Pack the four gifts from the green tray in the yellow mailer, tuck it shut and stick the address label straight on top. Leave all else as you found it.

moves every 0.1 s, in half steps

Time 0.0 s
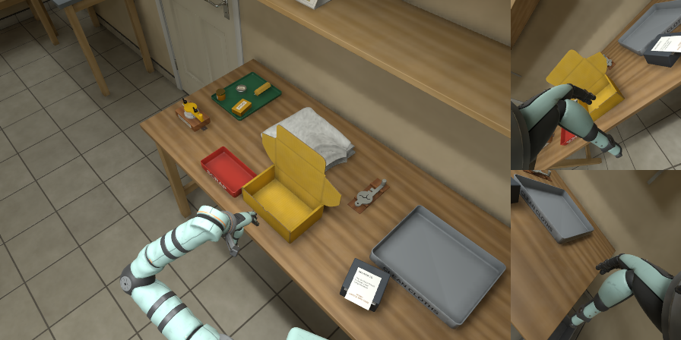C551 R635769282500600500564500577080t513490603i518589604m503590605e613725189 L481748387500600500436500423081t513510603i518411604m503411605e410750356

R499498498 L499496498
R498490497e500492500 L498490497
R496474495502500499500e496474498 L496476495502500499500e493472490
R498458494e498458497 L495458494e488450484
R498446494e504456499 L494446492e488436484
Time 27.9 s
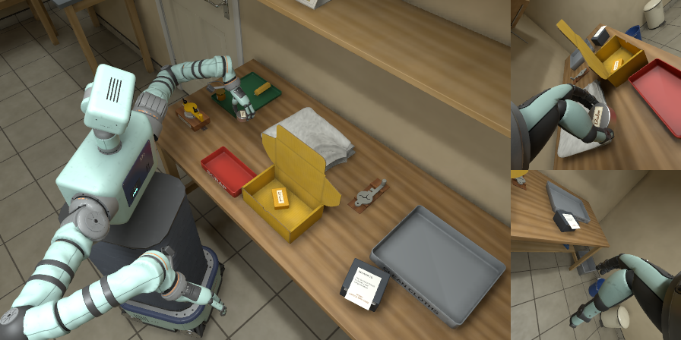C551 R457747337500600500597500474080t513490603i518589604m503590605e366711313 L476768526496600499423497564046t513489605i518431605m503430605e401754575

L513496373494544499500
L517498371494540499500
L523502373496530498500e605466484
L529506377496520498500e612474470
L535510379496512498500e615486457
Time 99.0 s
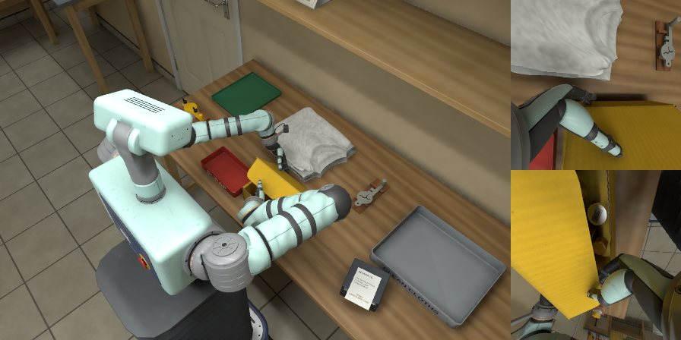C551 R493775450514494599486599508000t508532603i518539603m505544607e539708385 L513791478520547414474418449081t513511603i518412605m502410605e425748484

R496504501491506532500t500499500i500501500m498501500 Lm499509501
R494502502491506532500t501499500i500502500m499502499 L496496495500500500500t499499500
R494502502491506529500t502499500i500503500m500502499 L496496495502500499500
R494504502491506529500t503496500i500507501m500507499 Lm500507501
R494504502493504530500t506489501i500515502m500514499 L498496494500500497500m501506501
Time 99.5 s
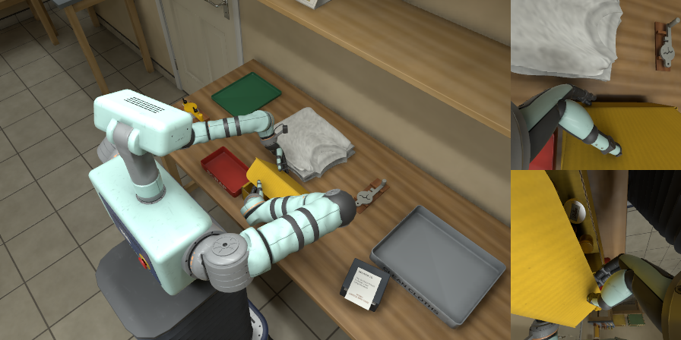C551 R491777450520507598459591502007t505526603i517543603m503548606e541708381 L513791478520548415473419448081t513510603i518412605m502412606e425748484

R494502502493504530500t509483501i500520502m500520498
R496502501491506532500t510481501i500517502m500514499 L496498495502500499500
R496504501491506532500t510484500m500507500 Lm500504500
R497504500491504529500t510490499i500505500m500501500 L497498492502500499500m500503500
R497504500490504527500t510495500 L497498492503500498500t497499499m500502500
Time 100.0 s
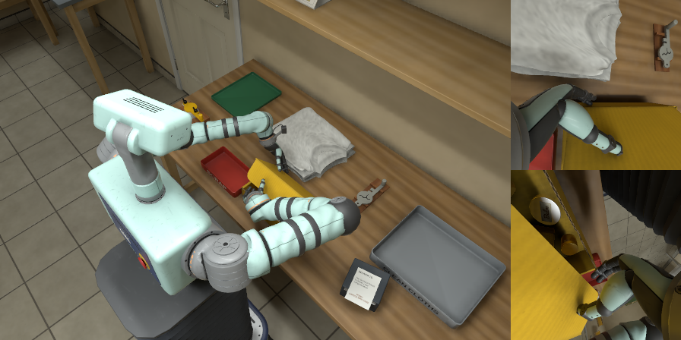C551 R489779450521520596435576499049t511504603i517564606m503566605e543710377 L513791477521548415472420447081t514509603i518412605m503414606e423749484

R497502500491504529500t509499500 L498498494503500498500
R497502500491504529500t509502501 L498498494502502496500m500501500
R497502500491504529500t509503501 L498498494502502496500t497498500
R497504500492504526500t508504501 L498498497505500496500t497497500m500501500
R499514498494502519500t507505500 L496500495507500492500t498497501m499501501
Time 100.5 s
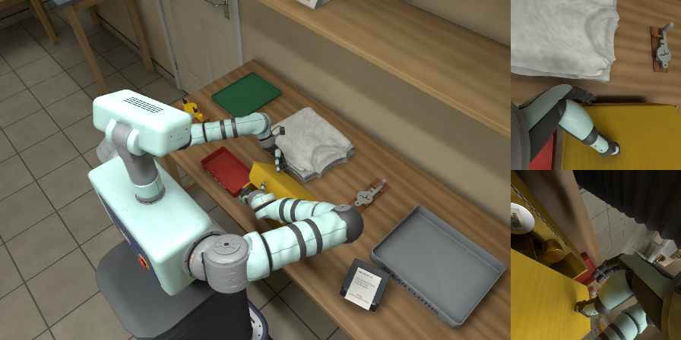C551 R487780450518532593418557497048t515505604i517565605m503566605e545712372 L512791477523551417469423444081t512507603i518412605m504412605e422750484

R498524497495502514500t505505500 L494500492511500487500t500500501m499500501
R496528495496502511500t504505500 L491500492514500485500t501502501
R495530496497500510500 L491502492514500485500t501502500m499500500
R495532496t502502500 L491504492514500482500
R496532495t501500500 L490504490517500480500m500500499
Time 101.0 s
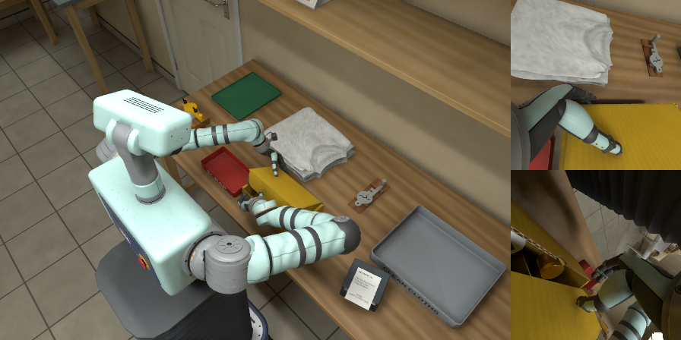C551 R485789448517536592414550496040t517513604i517565605m503566605e544721370 L511792475531557424458437435081t514509603i518412605m503412606e414755483

R495532494t500499501 L490506490521500477500m500499499
R494530495500500500500t499498501 L490506490521500477500t498500499
R492526493t498497501 L492506489519500481500
R492522493t497496500 L493506490517500483500t496499499
R498512497t496496500 Lt495499500
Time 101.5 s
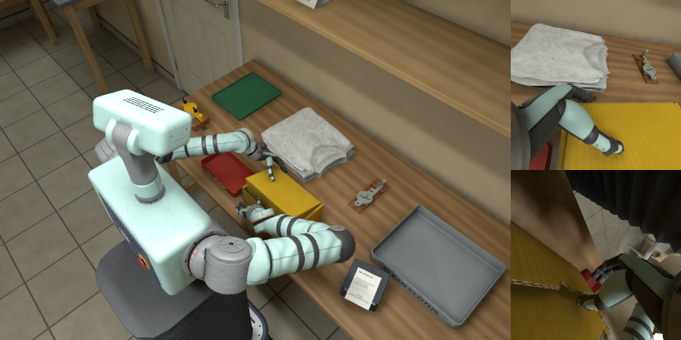C551 R483796447517536592414550496039t517514605i517565605m503566605e542729367 L509794474541562433449455427081t517509603i518412605m503411605e404761479

Rt496495500 Lt494498500
Rt496494500 L499502496502500499500t493497501
Rt496494500 Lt492496501
Rt496493500 Lt492496500
Lt491497500
Rt496492500 Lt491497500
Lt490497500
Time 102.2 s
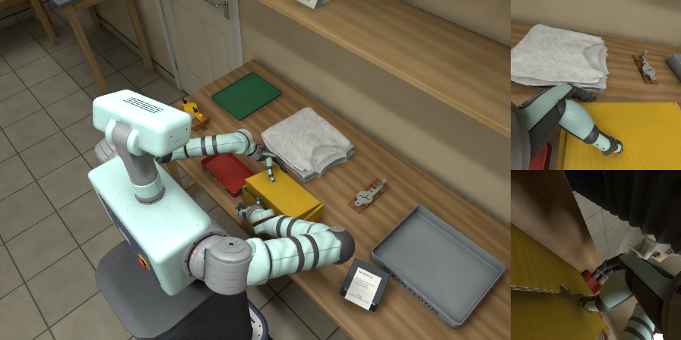C551 R483797446517536592414550496040t513513605i517565605m503566605e542730367 L509794474542562434448456426081t516508603i518412605m503411605e404761478

Rt497491499
hold
Lt489497499
Rt498492500
Rt499492500 Lt489497499
hold
Rt499492500 Lt489497500
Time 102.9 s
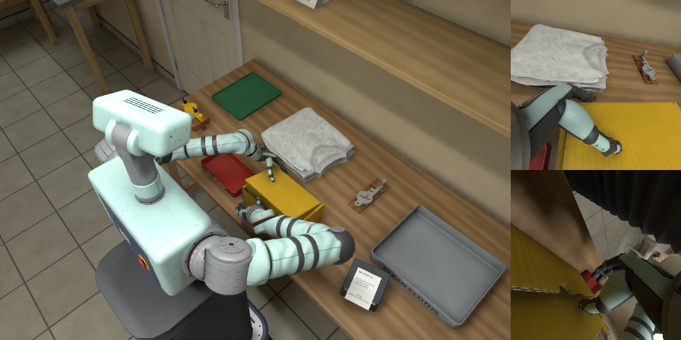C551 R483797446517536592414550496042t512511604i517565605m503566605e542730367 L509794474542562434448456426081t515508603i518412605m503411605e404761478

Lt488497500
Rt499491500
hold
Rt500491500 Lt488496499
hold
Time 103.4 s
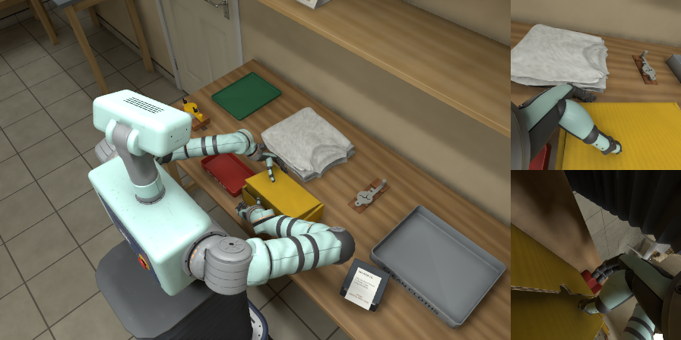C551 R483797446517536592414550496042t512511604i517565605m503566605e542730367 L509794474542562434448456426081t514508603i518412605m503411605e404761478

hold
hold
Rt499492500
hold
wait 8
Rt498492501
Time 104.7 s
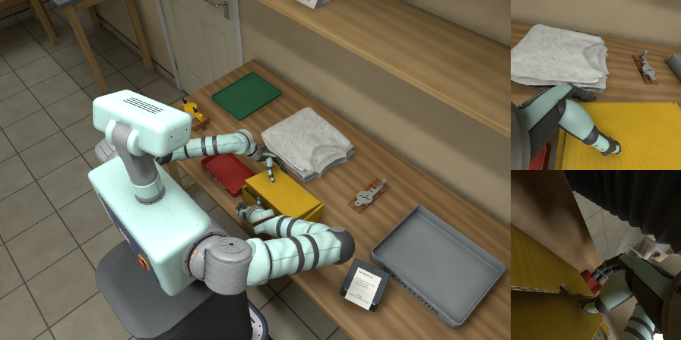C551 R483797446517536592414550496043t513510604i517565605m503566605e542730367 L509794473542562434449456426081t513507603i518412605m503411605e404761478

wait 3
Rt498493499
hold
hold
Rt498493499 Lt490497499
hold
hold
Rt499494499 Lt491497499
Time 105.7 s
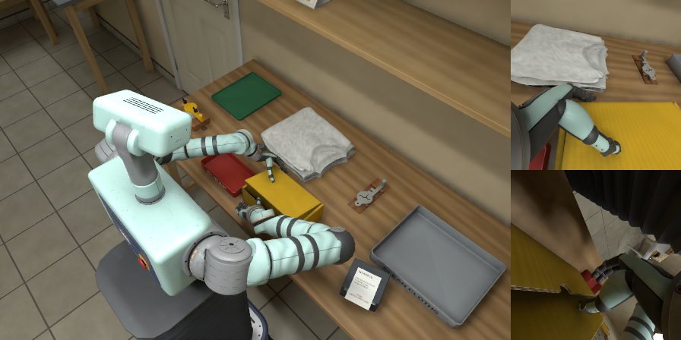C551 R483797446517536592414550496043t513510605i517565605m503566605e542730367 L509794473542562434448456426081t513507603i518412605m503411605e404761478

hold
hold
Lt491497500
hold
Lt492497500
hold
Rt498494500
hold
Rt498495500
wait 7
Rt498495501
hold
hold
Lt493498499
R501494502500500500500
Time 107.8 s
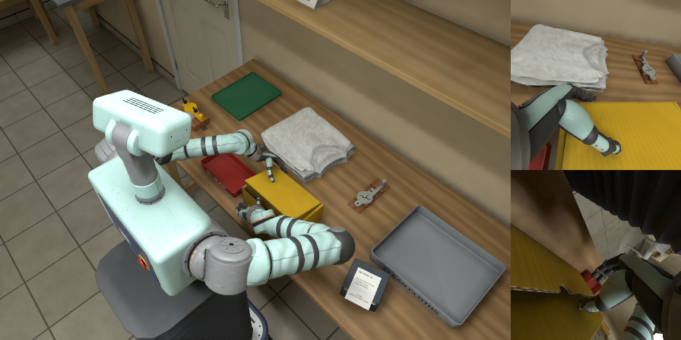C551 R483797446517536592414550496043t513511605i517565605m503566605e542730367 L509794473542562434448456426081t513507603i518412605m503411605e404761478

R492480493498504507500 Lt493498500
R483462483495506514500
R489450481491510522500t499495499
R498442484490514530500t500501499
R509434488489518536500t501506499
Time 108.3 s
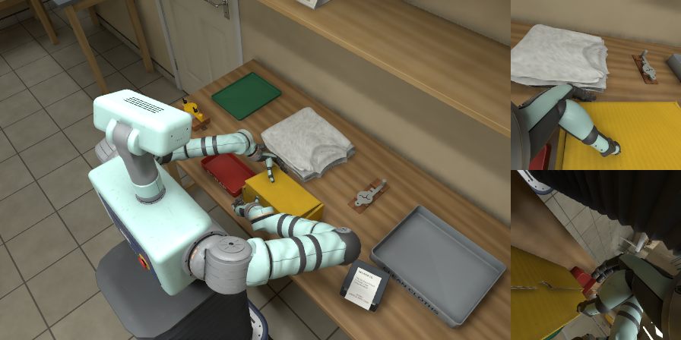C551 R481787442518544588406535501046t511507605i517565605m503566605e545725364 L509794474542562434448457426081t512508603i518412605m503411605e404761478

R517432493487518539500t501506500
R532452503487518539500
R546478516489516536500
R546498518491514529500 Lt495498499
R538512514493510520500
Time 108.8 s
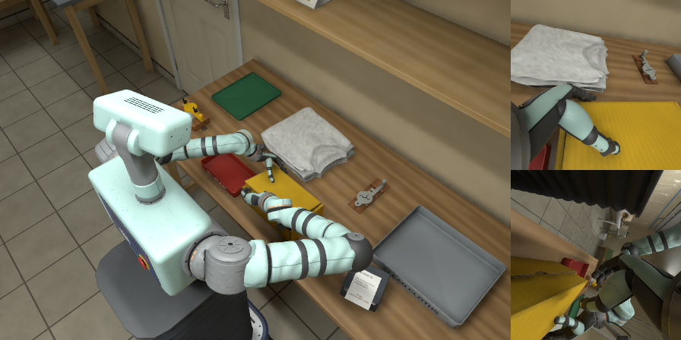C551 R490779444514559579401503515041t512512605i517565605m503566605e549718356 L509794474542562434448457426081t512507603i518412605m503411605e404761478

R516526505496506511500
R495538494 Lt496498500
R488542491
R490542490
R494536492t502501500 Lt501502501
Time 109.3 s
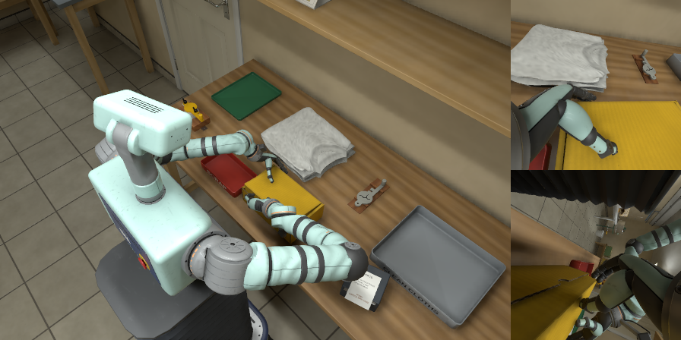C551 R491788444513561578402498518041t511512604i517565605m503566605e546727354 L509794474542562434448457426081t509506602i518412605m503411605e404761478

R495528496 Lt504504501
R496522498t503501500 Lt504504501
R498518497
R498512497t503502500
Rt504501500
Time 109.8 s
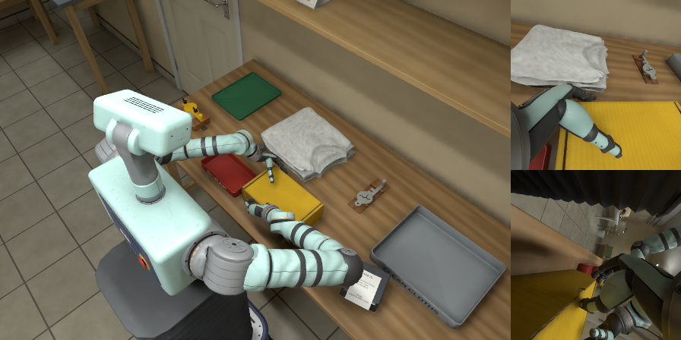C551 R491795443513561578402498518041t511512604i517565605m503566605e544732353 L509794474542562434448457426081t512510603i518412605m503411605e404761478

Rt504502500
hold
R499496498t503503500i500498500m500498500 L499496498
R494478492t502503500i500499500m500499500 L498488504
R490458483t501512498i500493499m500497499 L497478510
R493450473501500502500t501521495i500486497m500493498 L496472511
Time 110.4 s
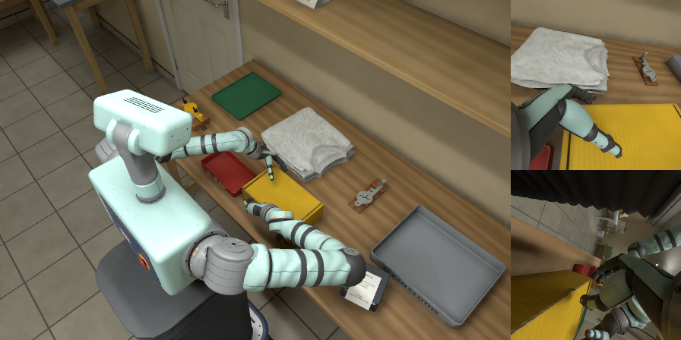C551 R490790440513561578402498518029t513520604i517561605m503564604e546730352 L509792475542562434448457426081t512510603i518412605m503411605e404760479

R498452464500502507500t499499500i500500501m500499500 L496472511
R516464448500506517500t499493502i500504501m500499501 L496474511
R537478428500510530500 L496472511
R549488414500514537500 L494472512
R556492407500516540500 L492472513
